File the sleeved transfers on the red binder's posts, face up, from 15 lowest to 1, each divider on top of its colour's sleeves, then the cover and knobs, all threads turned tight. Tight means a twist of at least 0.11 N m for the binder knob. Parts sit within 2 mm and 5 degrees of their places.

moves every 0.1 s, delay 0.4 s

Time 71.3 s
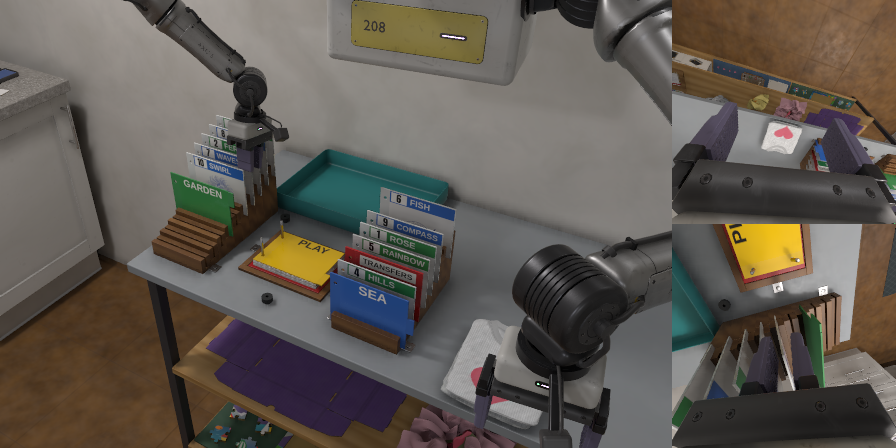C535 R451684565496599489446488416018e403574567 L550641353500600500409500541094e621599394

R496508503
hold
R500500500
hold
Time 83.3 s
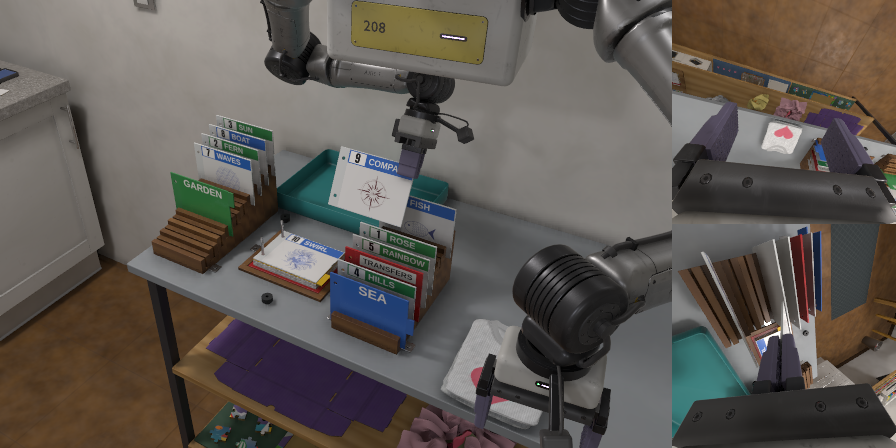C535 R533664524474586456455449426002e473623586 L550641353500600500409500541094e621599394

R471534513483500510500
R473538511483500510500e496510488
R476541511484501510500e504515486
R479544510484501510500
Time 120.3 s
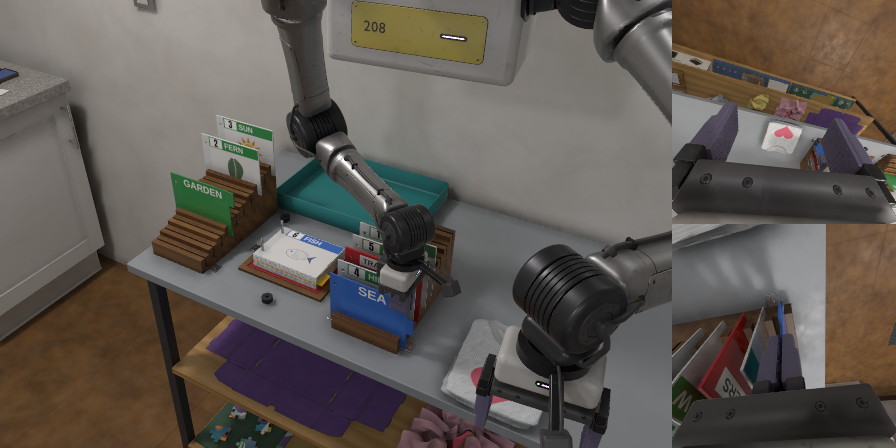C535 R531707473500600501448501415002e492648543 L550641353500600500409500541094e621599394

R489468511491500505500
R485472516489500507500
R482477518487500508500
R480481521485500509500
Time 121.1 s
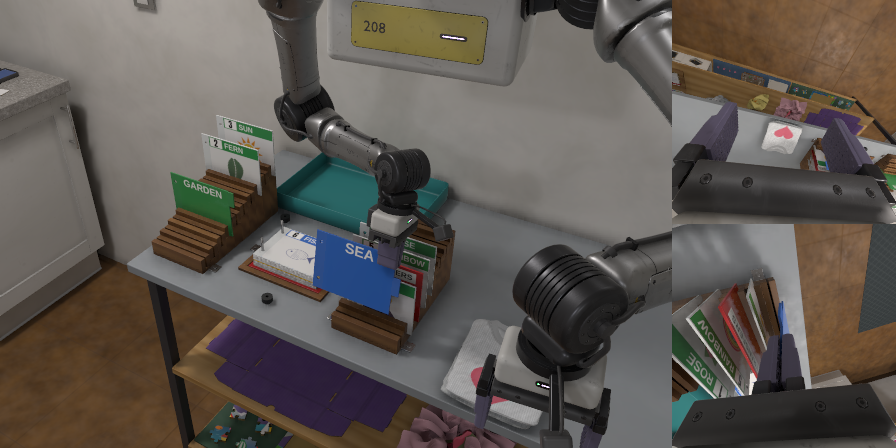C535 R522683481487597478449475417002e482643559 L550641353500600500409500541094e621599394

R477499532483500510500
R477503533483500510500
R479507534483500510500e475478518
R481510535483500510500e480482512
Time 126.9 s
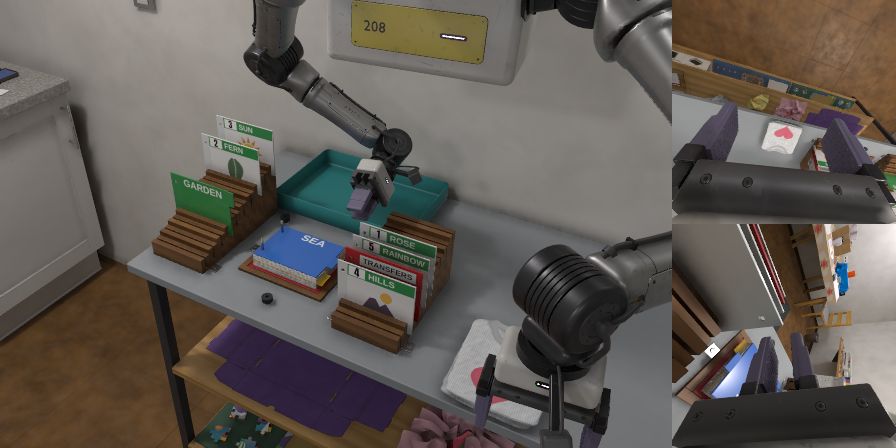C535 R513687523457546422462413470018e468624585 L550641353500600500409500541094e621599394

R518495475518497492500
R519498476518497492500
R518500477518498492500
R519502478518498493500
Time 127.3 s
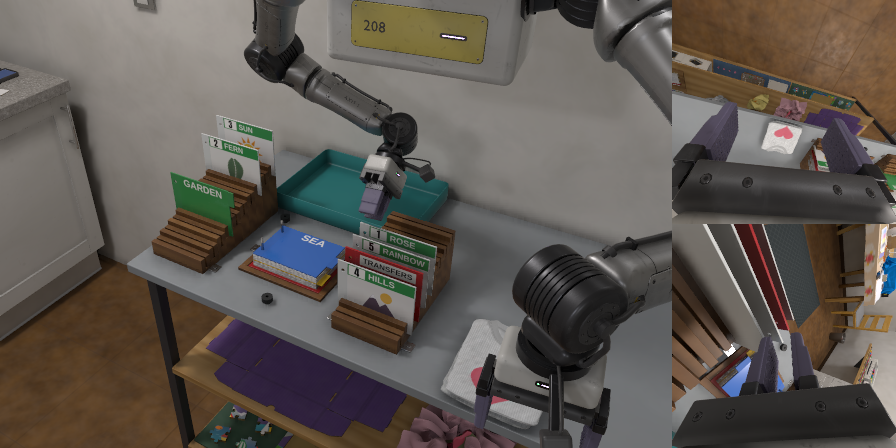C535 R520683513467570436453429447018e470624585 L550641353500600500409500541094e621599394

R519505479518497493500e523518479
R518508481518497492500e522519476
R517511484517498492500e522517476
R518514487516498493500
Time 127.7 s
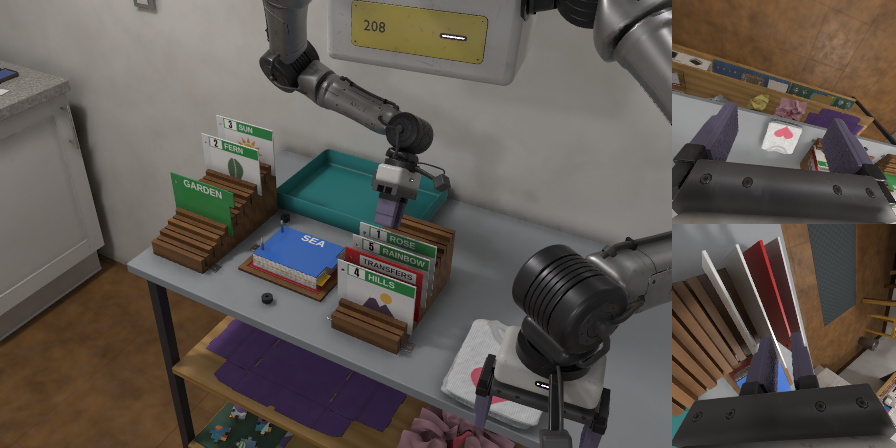C535 R528683503478587456448452430018e480629580 L550641353500600500409500541094e621599394

R518516490515498494500
R517518492514498494500
R515520495513498494500
R511521496510499496500
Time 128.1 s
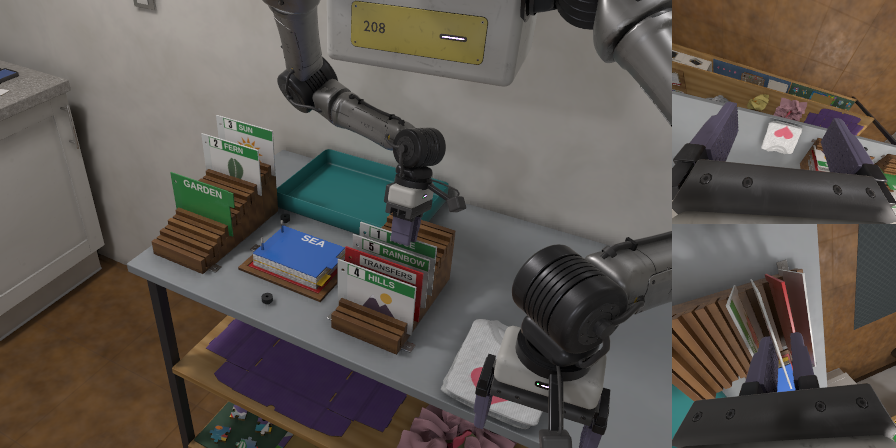C535 R535687496490597479447477419018e489637569 L550641353500600500409500541094e621599394

R508518496507499497500
R504510497504500498500
R501504499
R500501501500500500500
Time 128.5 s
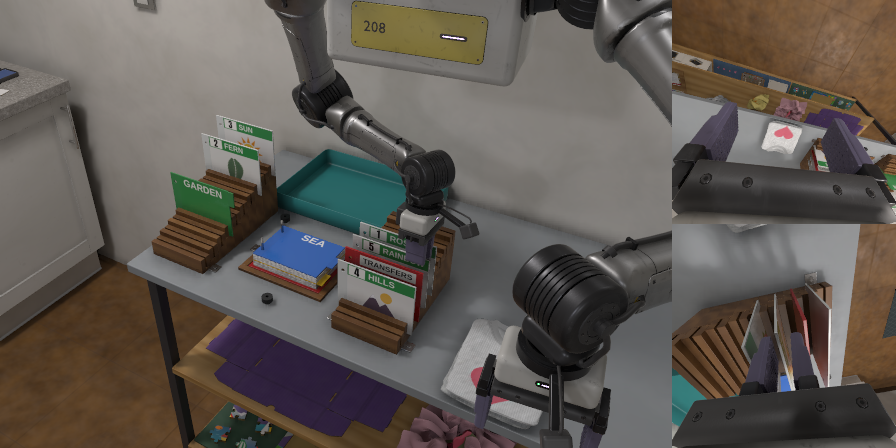C535 R541695493498600497448496415018e496641561 L550641353500600500409500541094e621599394

hold
R500499500500500500482
hold
R500500500
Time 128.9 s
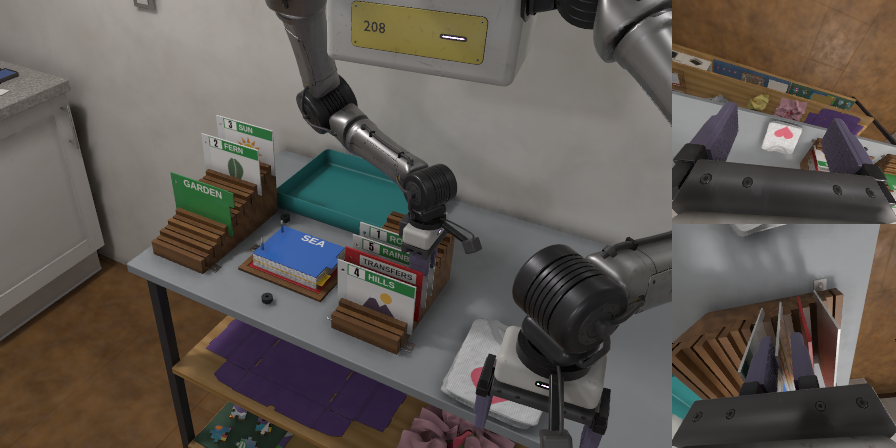C535 R543698492500600500448500415018e497641559 L550641353500600500409500541094e621599394

hold
hold
hold
R499497499
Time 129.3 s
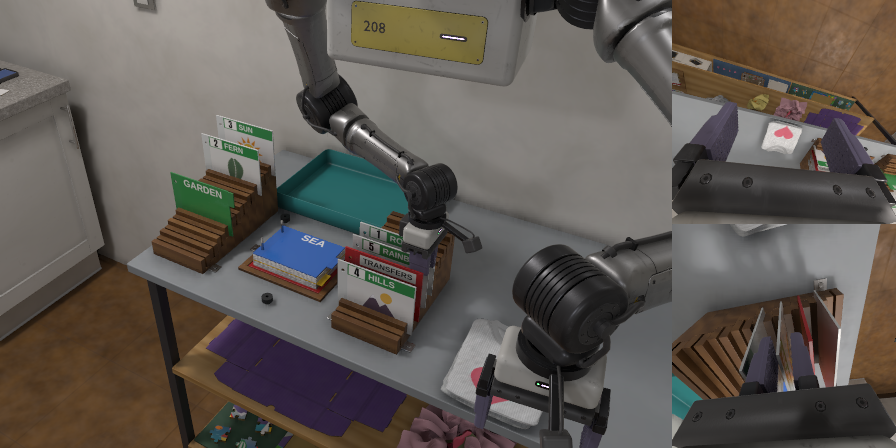C535 R543698492500600500448500415014e497641559 L550641353500600500409500541094e621599394

R499482499
R499465499
R497460502497500502500
R495464506495500503500
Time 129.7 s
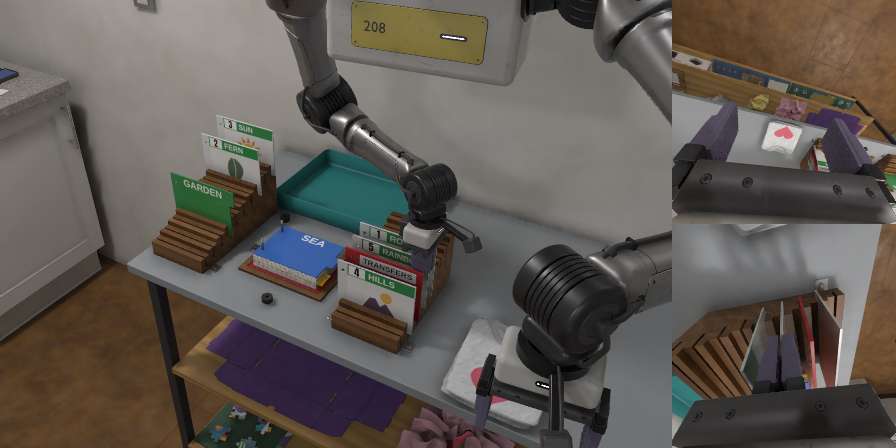C535 R543698492500600501448501415002e497641559 L550641353500600500409500541094e621599394

R492469511493500504500
R490473513492500505500
R487478515490500506500
R486482517489500507500
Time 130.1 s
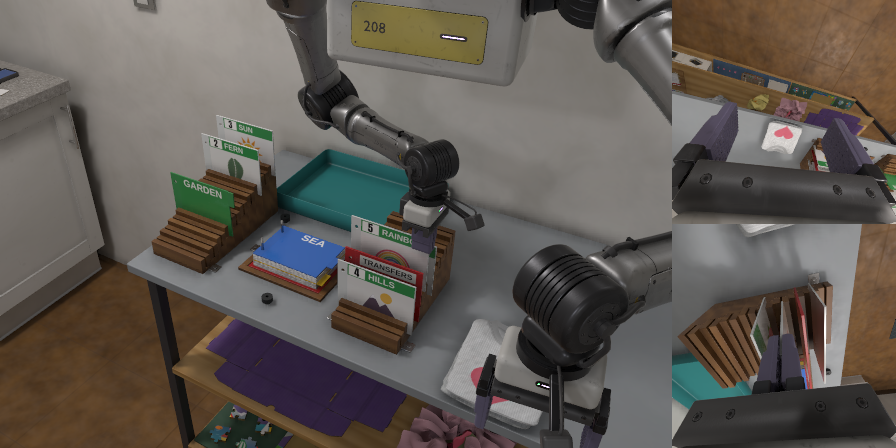C535 R541683493498600497448497415002e497639563 L550641353500600500409500541094e621599394

R483486518487500508500
R482489518486500509500
R481494518485500509500
R480497519484500509500
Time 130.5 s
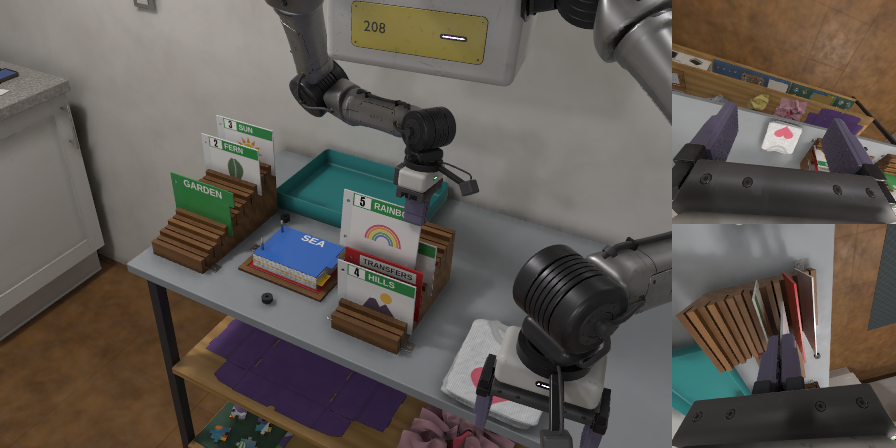C535 R536673500490598483449480416002e491635572 L550641353500600500409500541094e621599394

R478501519484500510500
R477504519484500510500
R478508518483500510500
R478511518483500510500e473491503
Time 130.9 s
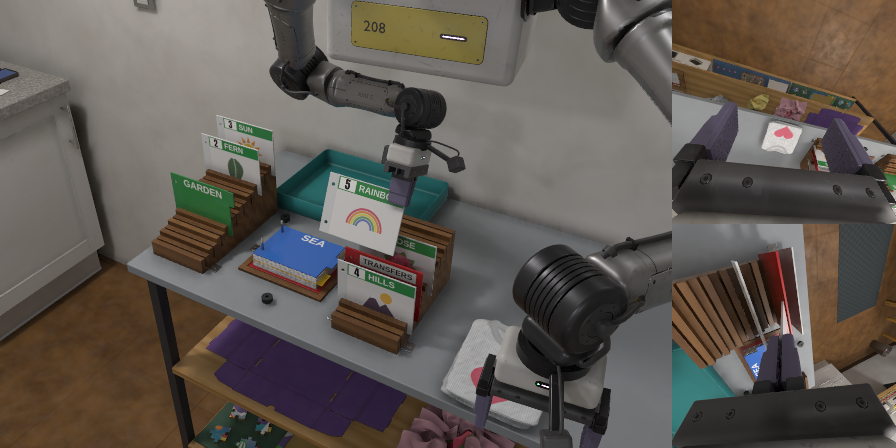C535 R529670508477590462453456424002e479629580 L550641353500600500409500541094e621599394

R478515519483500510500
R478517519483500510500
R480520519484500510500
R482523519484500510500
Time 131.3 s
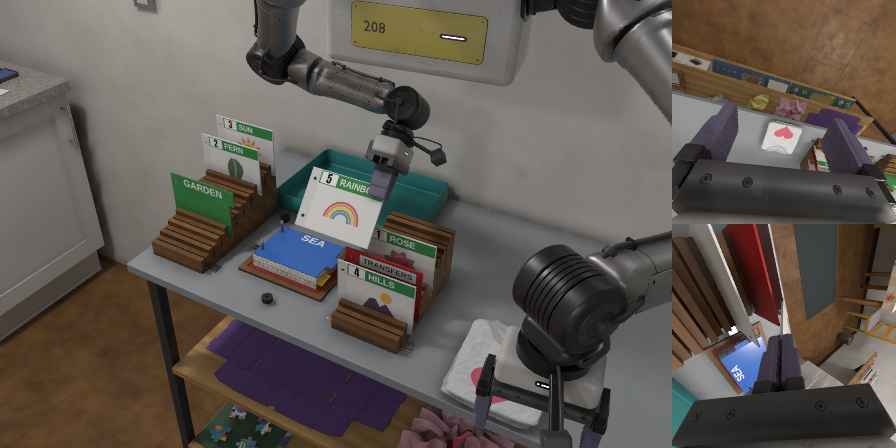C535 R519673516465573442462432437002e467624584 L550641353500600500409500541094e621599394

R483526518485500509500
R484528519486500509500
R486529519486500508500
R489530518487500508500
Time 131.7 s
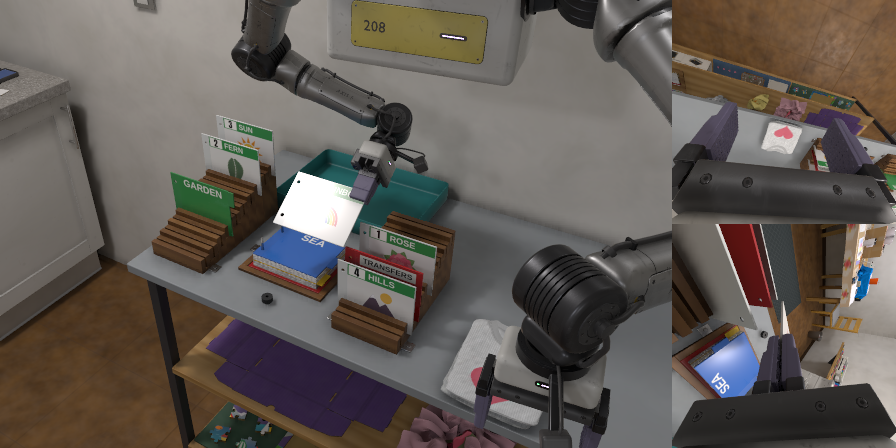C535 R511681524455551426474414456002e462623584 L550641353500600500409500541094e621599394

R490530517488501507500
R491530516490501506500
R492529514491500506500
R493527512492500505500
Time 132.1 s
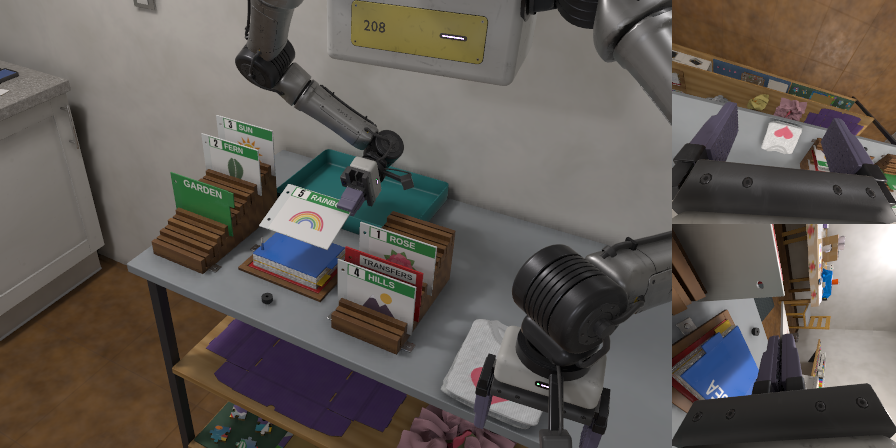C535 R505693532451528418486404476002e466627580 L550641353500600500409500541094e621599394

R495524510494501504500
R497520508496501503500
R498515504
R499511501
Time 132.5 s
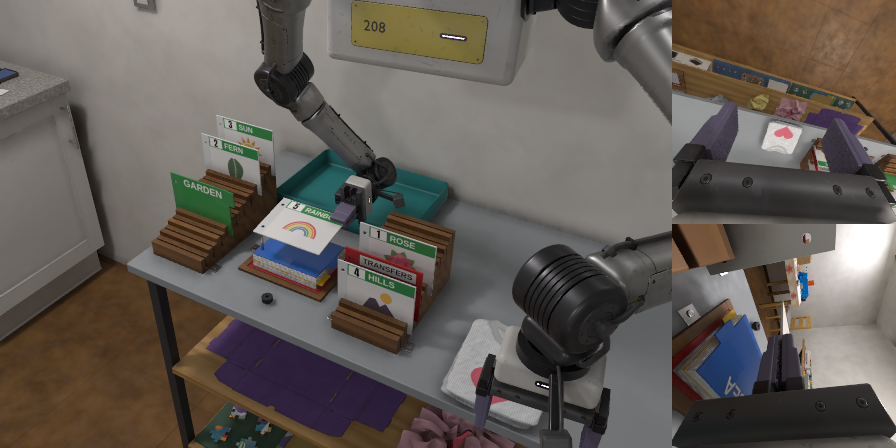C535 R501705538449511415494401490002e477634574 L550641353500600500409500541094e621599394

R499506500
hold
hold
R499500501498500497500
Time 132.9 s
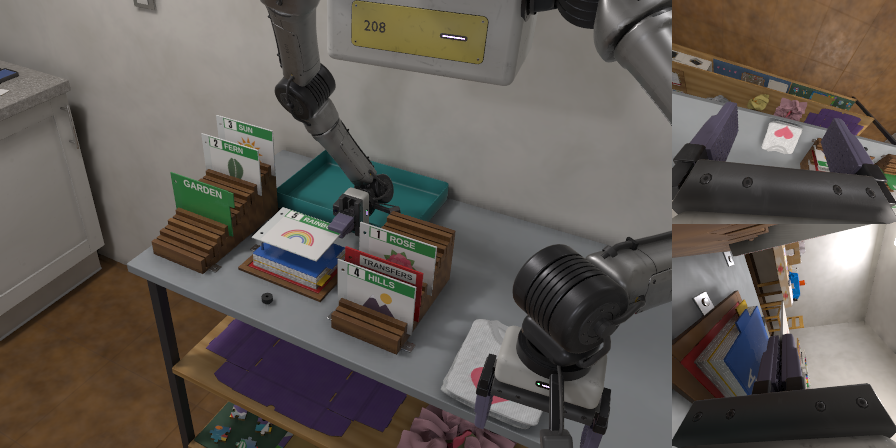C535 R500712540448507415497400494002e486638568 L550641353500600500409500541094e621599394

R499500501495500494500
R499500501492500491500
R499501501492501490500
R498500501493501490500
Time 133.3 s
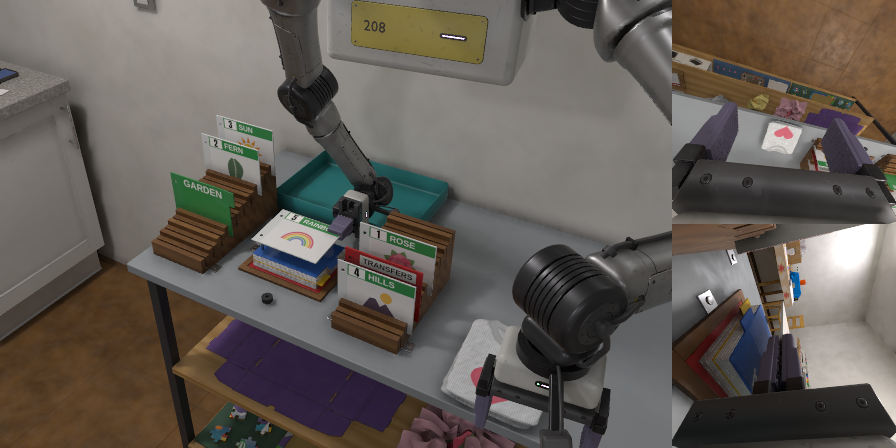C535 R500713541448507415495400495002e487638567 L550641353500600500409500541094e621599394

R498501502494501492500
R499500502496500496500
hold
hold
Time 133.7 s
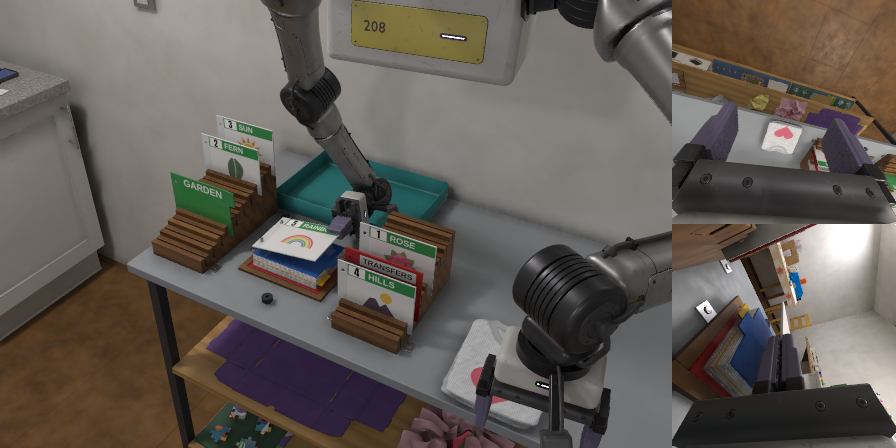C535 R500713541448504414482402506002e488639566 L550641353500600500409500541094e621599394

hold
R500500500500500499516
hold
hold
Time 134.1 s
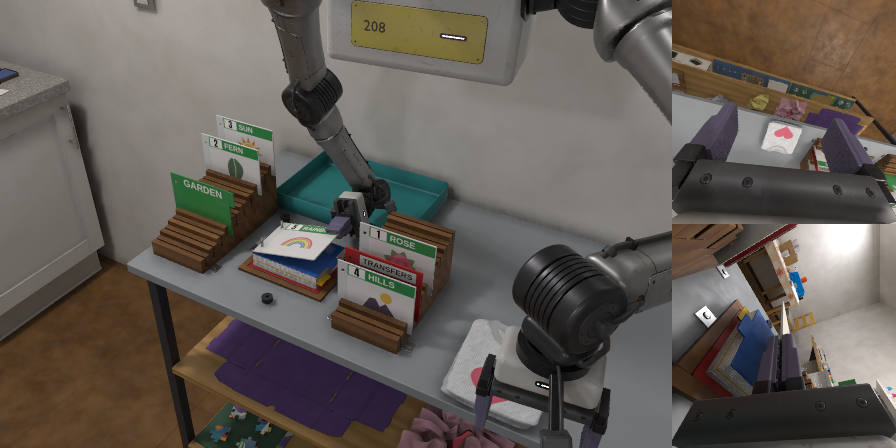C535 R500713541449503414478403510002e489639565 L550641353500600500409500541094e621599394

hold
hold
hold
R503500499
R514500492
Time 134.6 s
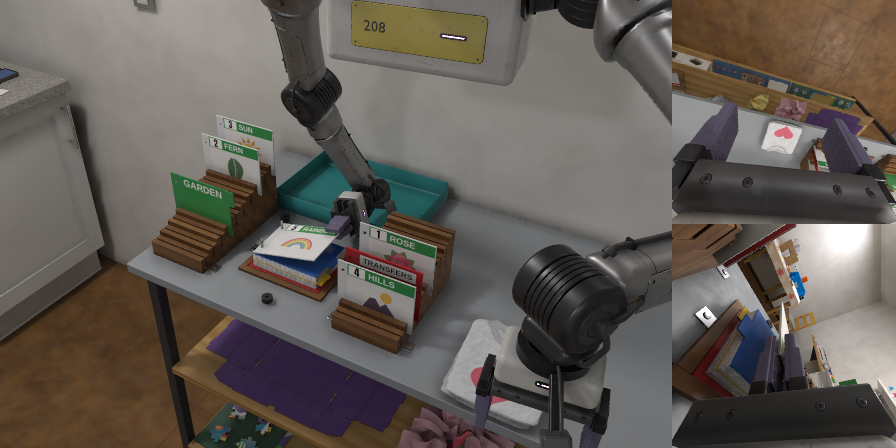C535 R500713541449503414477403510016e489639565 L550641353500600500409500541094e621599394

R525498485
R521489487
R509478495501500500500e481489522
R500471499503500500500e469483530
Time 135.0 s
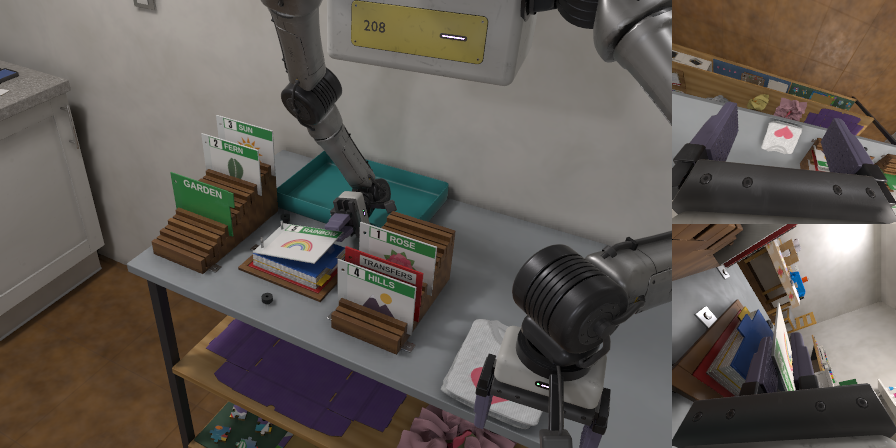C535 R500713541449503414477403510018e490639564 L550641353500600500409500541094e621599394

R500469495506499498500
R503469489508498496500
R503470487510498496500
R505471485512498495500
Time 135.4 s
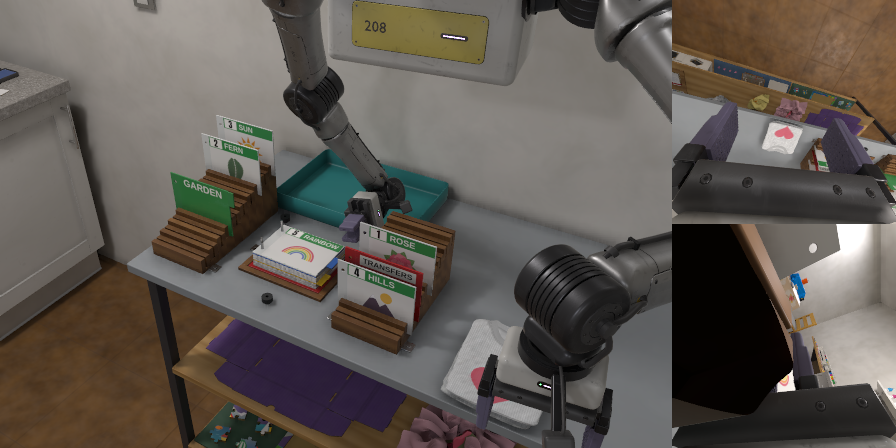C535 R507707536448504415477403509018e485636571 L550641353500600500409500541094e621599394

R506473482514498494500
R507476478515497493500
R508479476516497493500
R509483473517498493500
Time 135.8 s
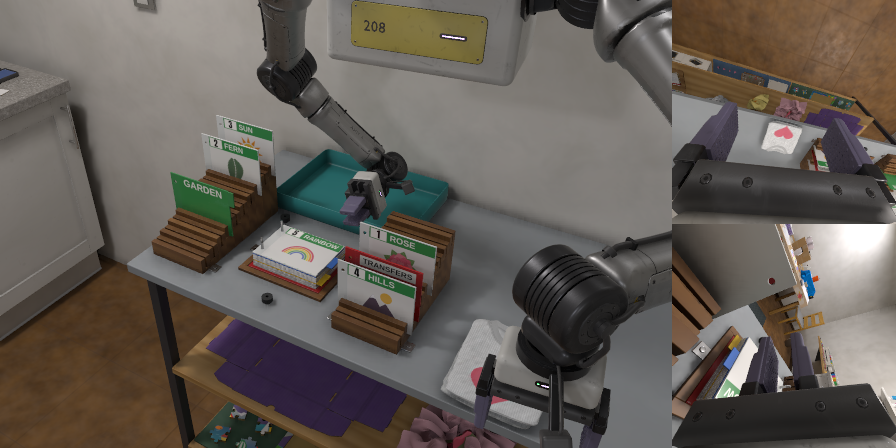C535 R508694532450519415472404496018e471628580 L550641353500600500409500541094e621599394

R511487471518498492500
R511491469518497492500
R510495468517497493500
R511499467517498493500e510513489
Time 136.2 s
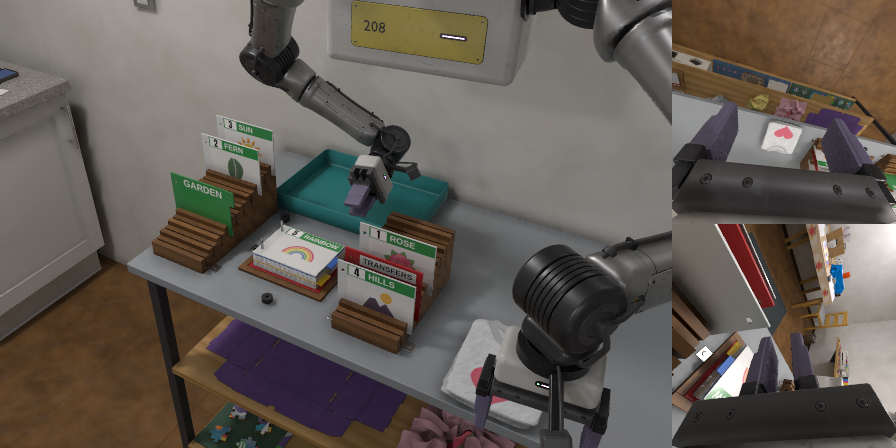C535 R511684522456543421462411473018e465623584 L550641353500600500409500541094e621599394

R512502466518498492500
R512505466518497492500
R512508468518497492500
R513511470518498492500
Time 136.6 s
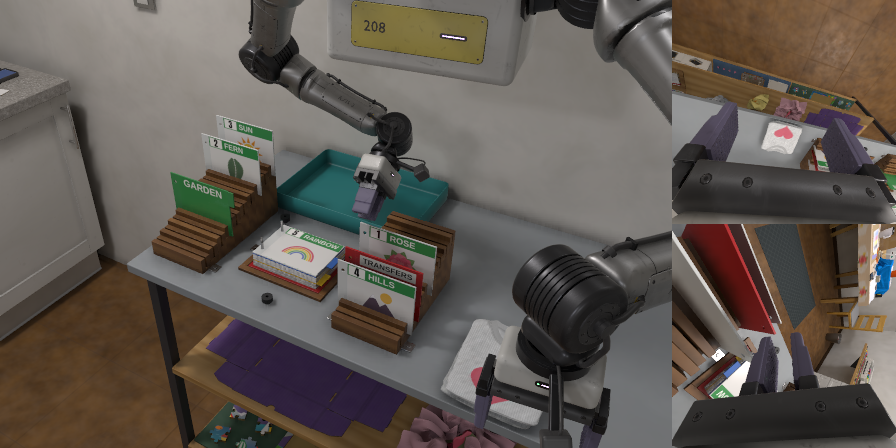C535 R515681509465567434454427450018e468626582 L550641353500600500409500541094e621599394

R514513472518498492500
R515516475518497492500
R515517478517497492500
R516520482516498493500
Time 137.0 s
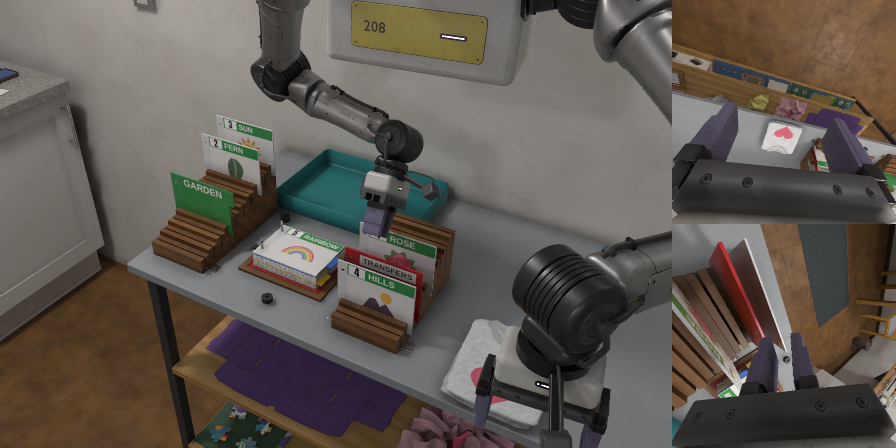C535 R520683495477585453448448432018e476634573 L550641353500600500409500541094e621599394

R516521487516498494500
R516523491514498494500
R514523494512499494500
R512522496510499496500
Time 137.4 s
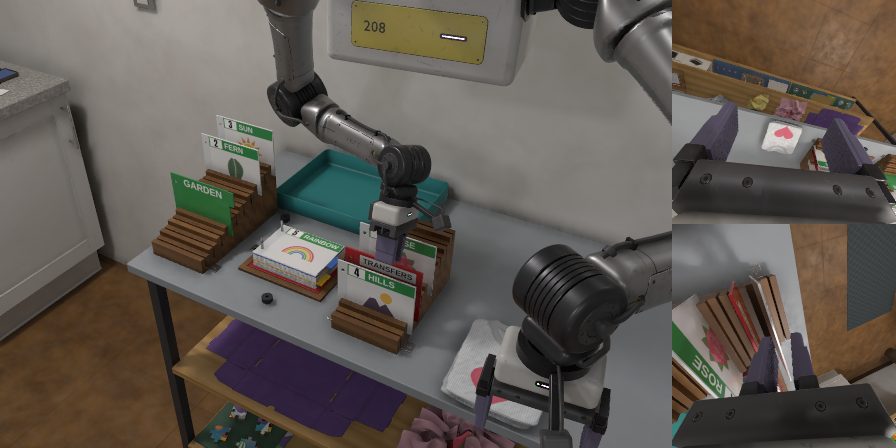C535 R527690484489596476447474420018e485642559 L550641353500600500409500541094e621599394

R509518496507499497500
R505511497
R501504500501500499500
hold
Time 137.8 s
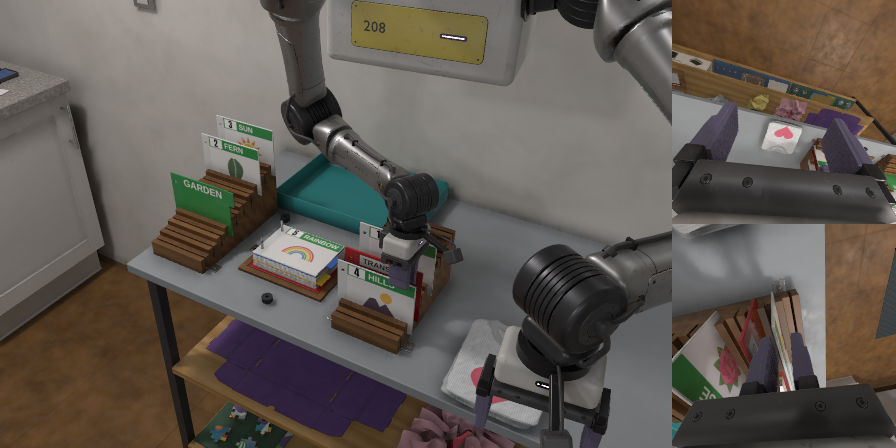C535 R533700480498600495447495415018e491646550 L550641353500600500409500541094e621599394

hold
R500499499500500500482
hold
R500500500
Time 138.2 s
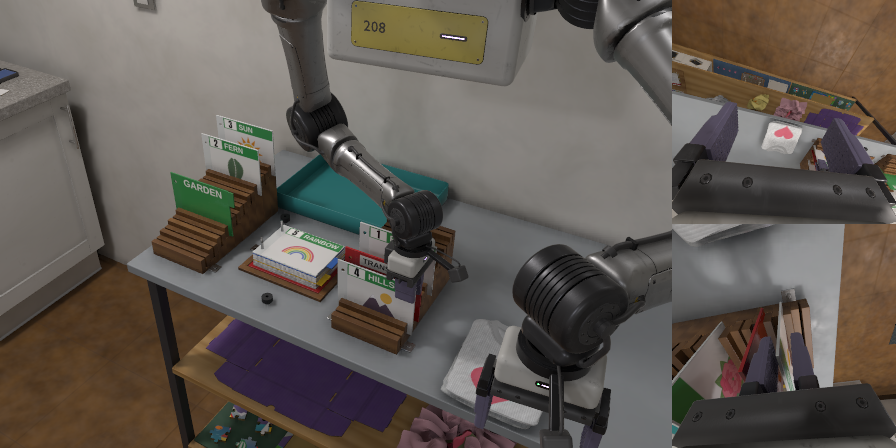C535 R535704479500600500448500415018e492646548 L550641353500600500409500541094e621599394

hold
hold
hold
R499497499
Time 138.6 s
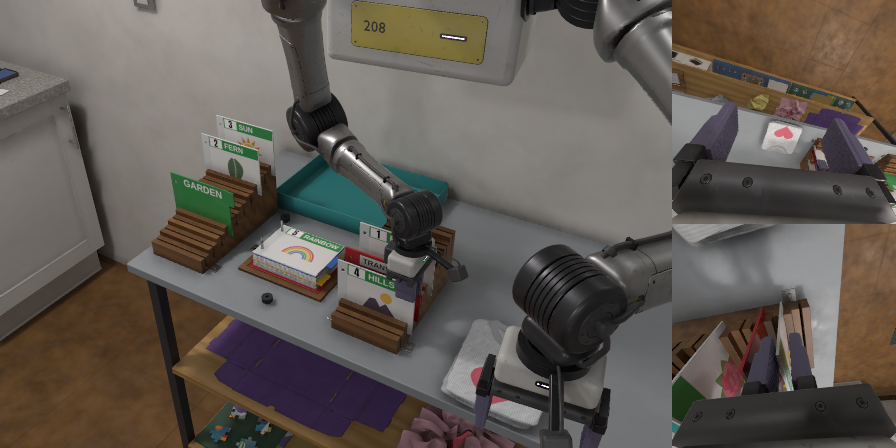C535 R535704479500600500448500415007e492646548 L550641353500600500409500541094e621599394

R499482499
R498466500499500501500
R495461503495500503500
R490465507490500506500
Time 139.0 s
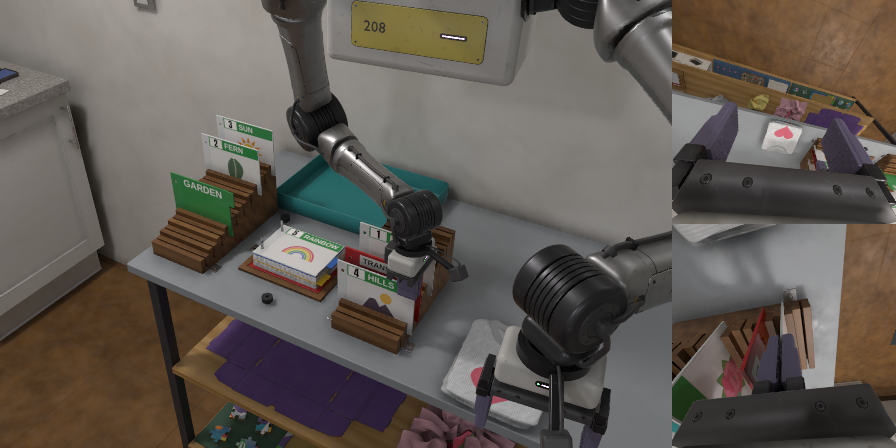C535 R535704480500600500448501415002e492646548 L550641353500600500409500541094e621599394

R484471514487500508500
R481476518485500510500
R478482521483500510500
R476487523483500510500
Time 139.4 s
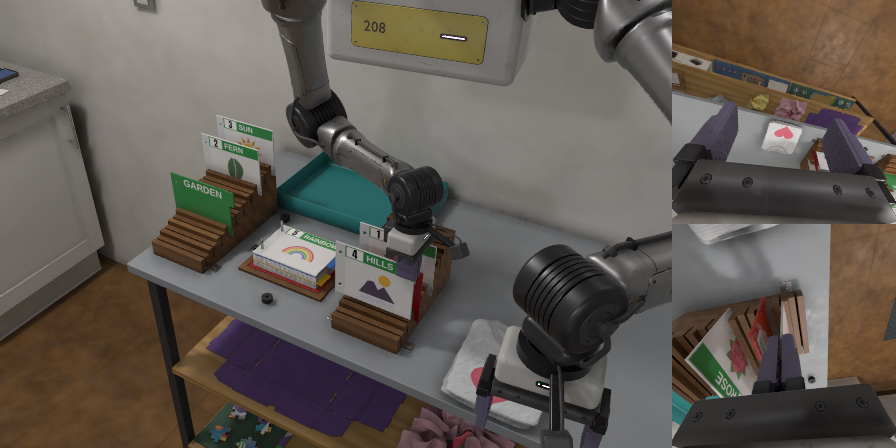C535 R533689481496600494448493415002e490645553 L550641353500600500409500541094e621599394

R474491526483500510500e464482529
R473495528483500511500
R473499531483500511500
R474503533483500510500
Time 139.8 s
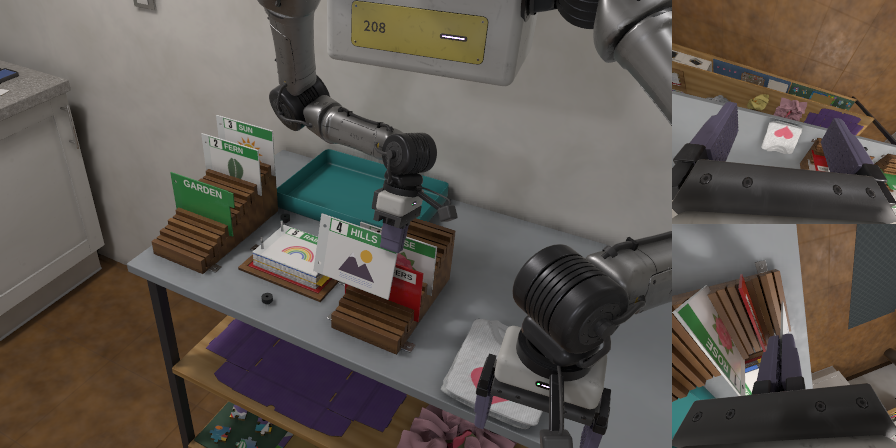C535 R524681490482594471451466420002e479639566 L550641353500600500409500541094e621599394

R476508534482500510500
R477512534482500510500
R481516535483499510500e484487508
R483520535483500510500e492494503
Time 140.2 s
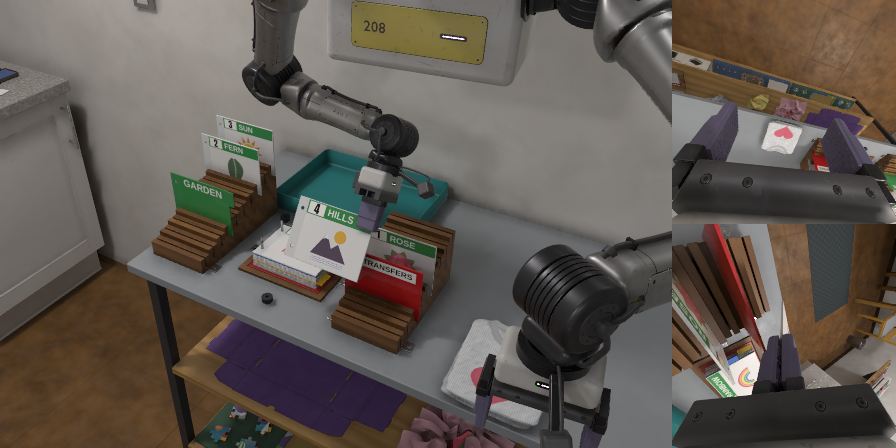C535 R513680503468580449458440432002e465630577 L550641353500600500409500541094e621599394

R486524534483500510500
R489528534483500510500
R492529532483501510500
R495530529483501510500
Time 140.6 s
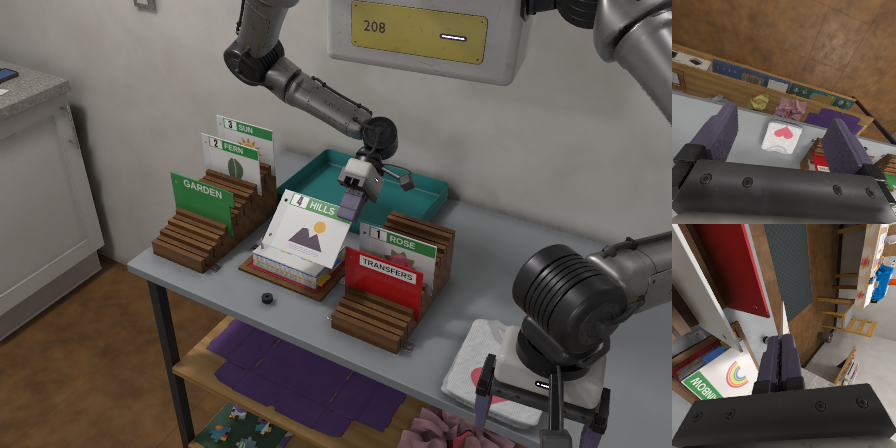C535 R504687518458558431470419450002e458624582 L550641353500600500409500541094e621599394

R497530527484501510500
R498529524485500510500
R499526519487500508500
R499522514490501506500
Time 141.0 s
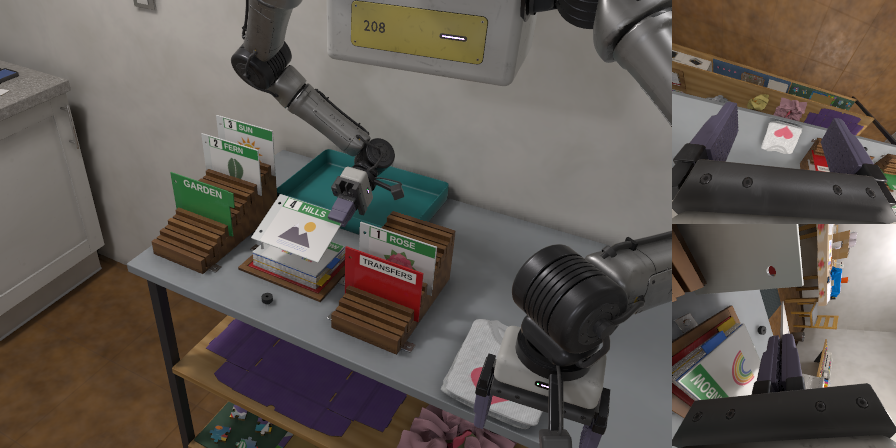C535 R501699532451532419483405473002e465628580 L550641353500600500409500541094e621599394

R499516507494501504500
R499511502
hold
hold
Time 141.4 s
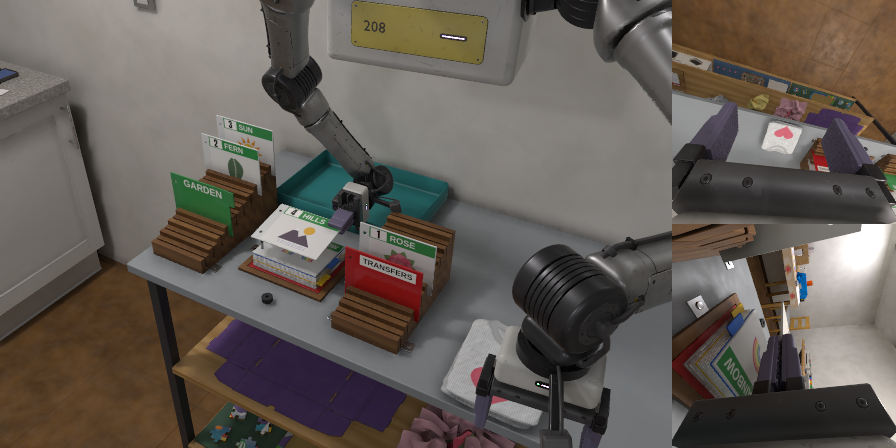C535 R501710540449509414495400492002e482636571 L550641353500600500409500541094e621599394

hold
R500500500498500497500
R500500500495501493500
R500500500493501491500
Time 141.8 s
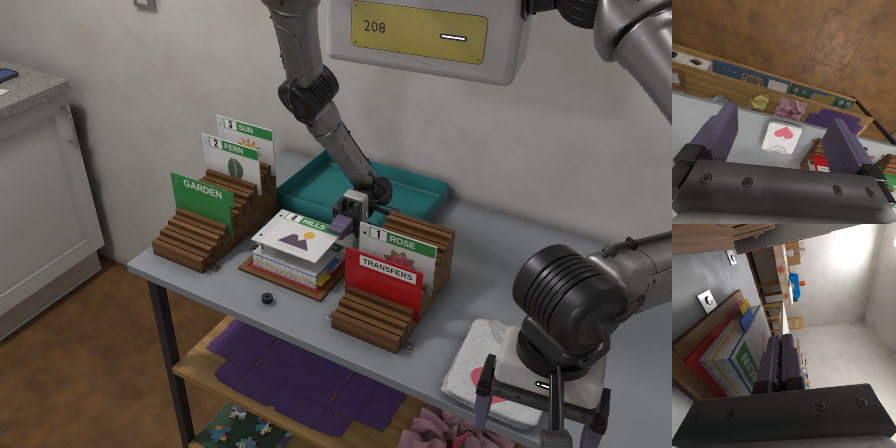C535 R500713541448507415497400494002e487638568 L550641353500600500409500541094e621599394

R499499501493501490500
R498499502493501491500
R498500502494500492500
R500500501
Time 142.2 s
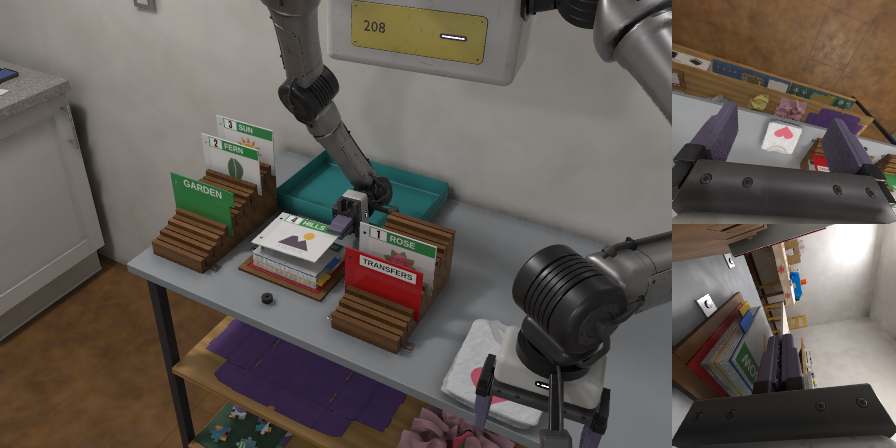C535 R500713541448506415488401501002e488638567 L550641353500600500409500541094e621599394

R500500501499501499500
hold
hold
R501499500500500499516
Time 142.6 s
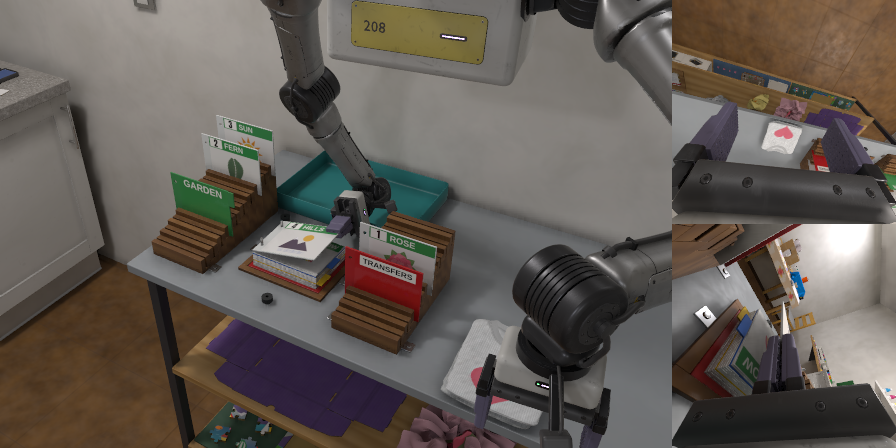C535 R500712541449504414478403509002e488638567 L550641353500600500409500541094e621599394

hold
R501500500
hold
hold
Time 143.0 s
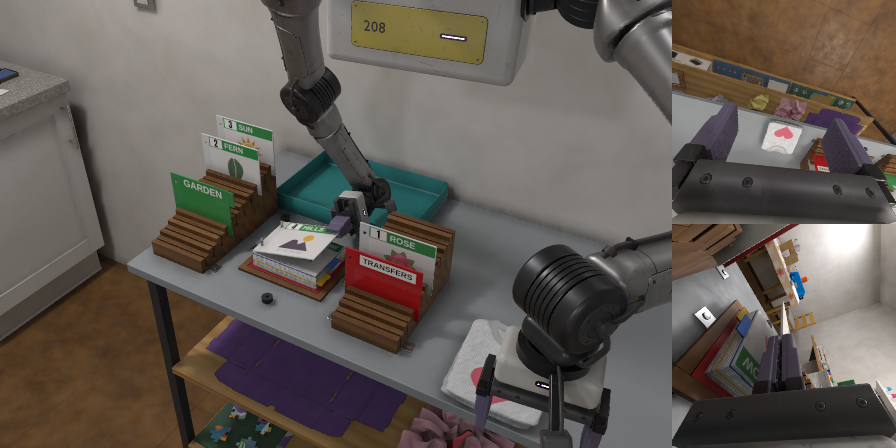C535 R500712541449503414478403509002e488638566 L550641353500600500409500541094e621599394

hold
R501500499
R513500492
R524498486
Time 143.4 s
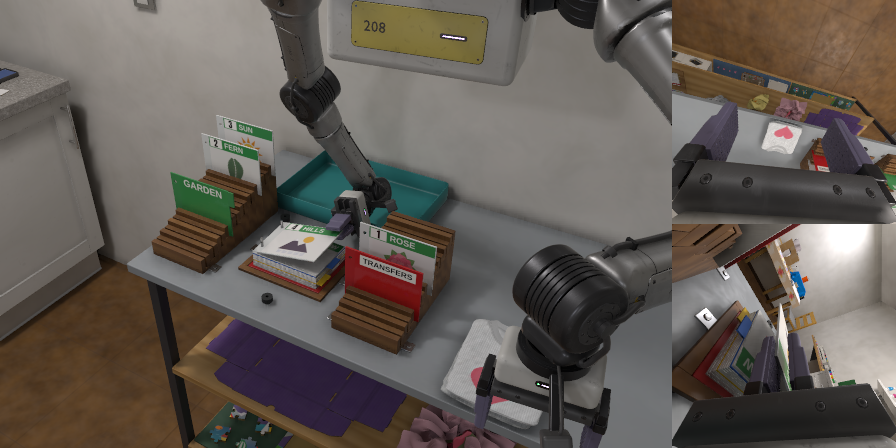C535 R500712541449504414477403509018e488638567 L550641353500600500409500541094e621599394

R521489488
R508479496501500500500
R498475504503500499500e474483528
R496475506505499498500e474480530
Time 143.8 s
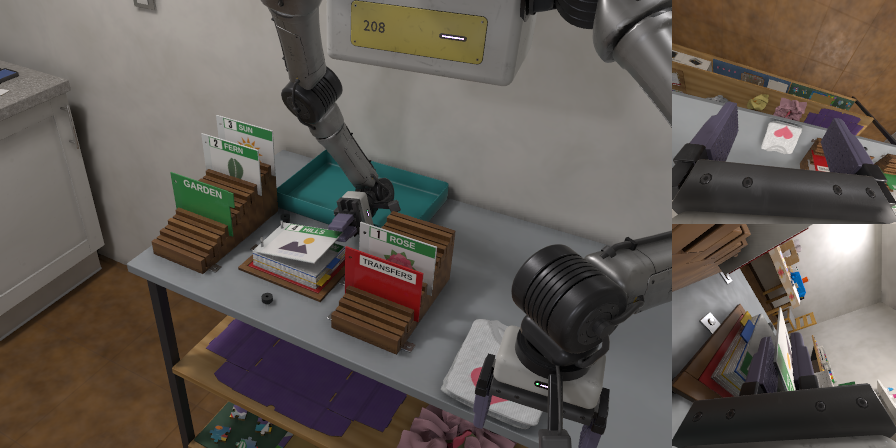C535 R505712538449504414477403509018e491639565 L550641353500600500409500541094e621599394

R496478508508499497500e472480527
R493481511510498496500
R491483515513498495500
R490485517514498494500
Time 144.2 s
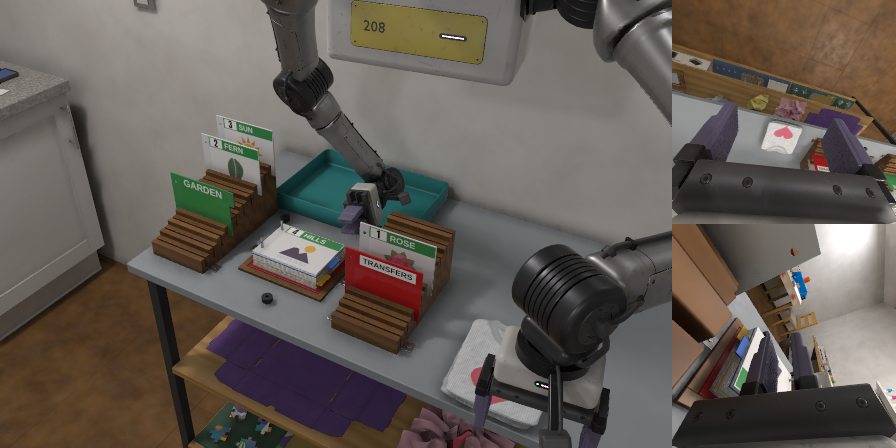C535 R507703538449509415475403505018e482633575 L550641353500600500409500541094e621599394

R489487518515498493500
R488487519516497493500e464477512
R486488522517497492500e463476509
R485489523518498492500e465475508
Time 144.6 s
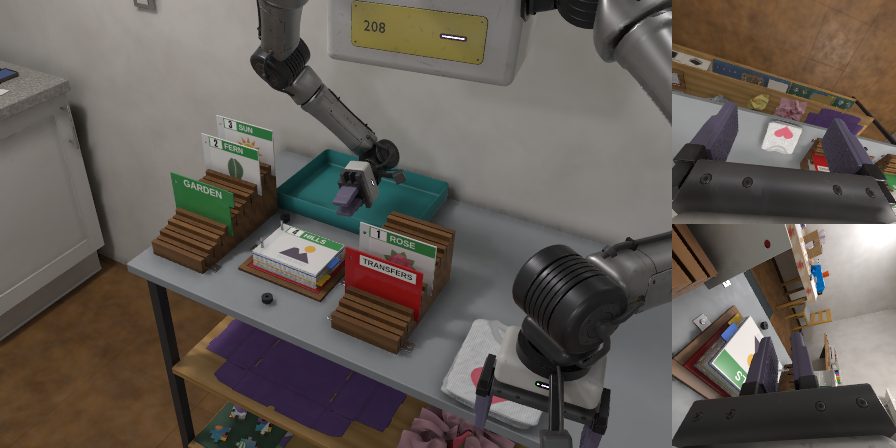C535 R503695544452528417468406487018e469624585 L550641353500600500409500541094e621599394

R485490525518498492500
R484491526518497492500
R482492527518497493500
R480492526518498493500
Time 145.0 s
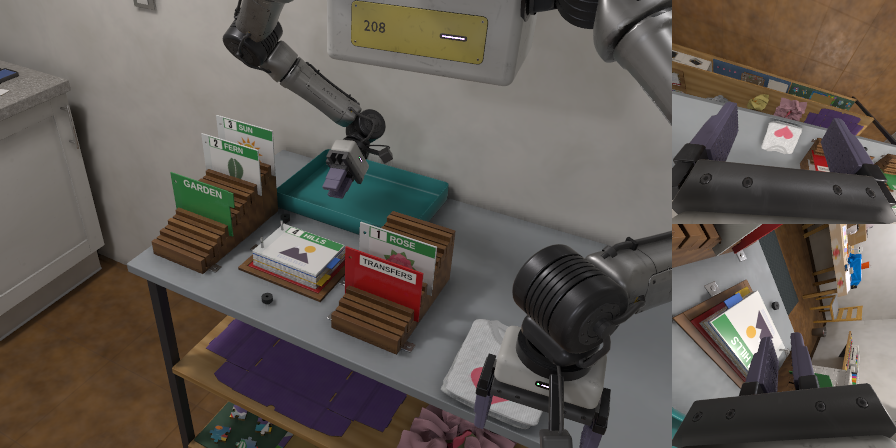C535 R498690553460553425458417463018e454613590 L550641353500600500409500541094e621599394

R480493527518498492500
R479493527518498492500
R479493527518497492500
R479494527518497492500
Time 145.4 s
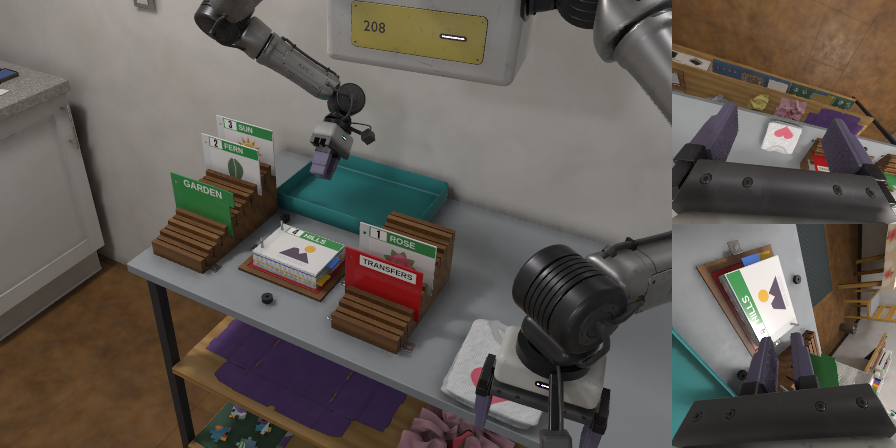C535 R491686564470575441451435442018e440602591 L550641353500600500409500541094e621599394

R477495527517498493500
R477495526517498493500
R476495524516498493500
R475495523515498494500
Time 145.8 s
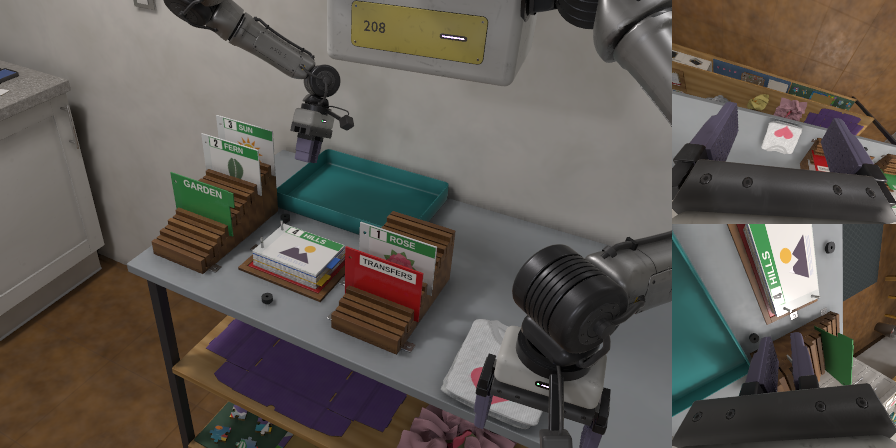C535 R482683576482591463447459425018e426591587 L550641353500600500409500541094e621599394

R475496521514498494500
R476496519512498495500
R477497516509499496500
R481498512507499497500
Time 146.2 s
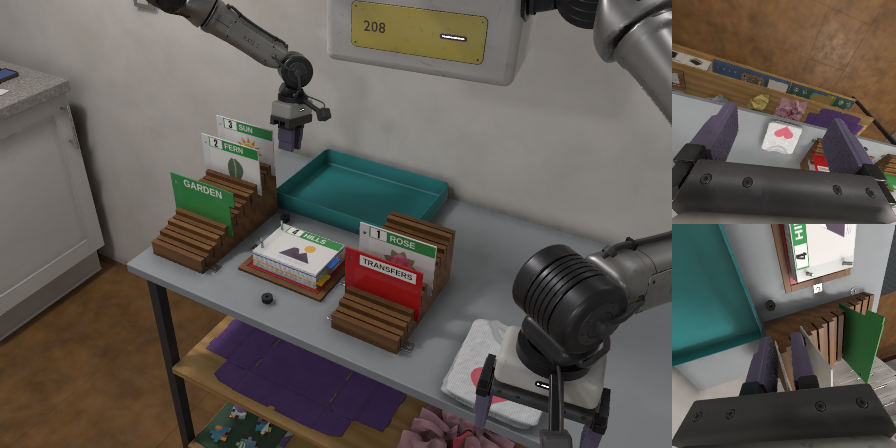C535 R472681587493599485447483417018e415582580 L550641353500600500409500541094e621599394

R489499507
R496500502
hold
hold
